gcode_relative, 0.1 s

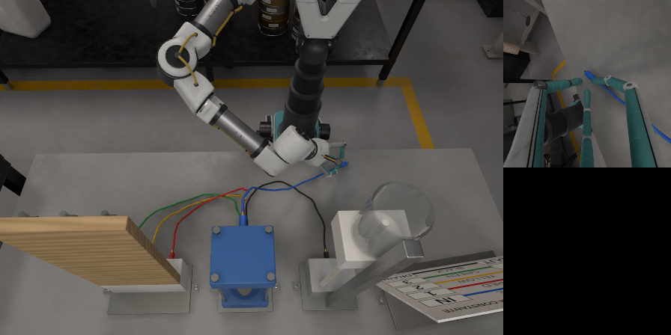R 413 67 820, -31 59 -75, 34 -66 -67, 20, tips 0 -17 199, 14 8 200, -14 8 200. Base. Camera 980 -196 1738, -50 -2 -87, -4 100 0

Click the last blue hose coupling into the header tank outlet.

G91 G1 X1.7 Y6.0 Z-5.9 A0.6 B-0.1 C-0.5 S20.4
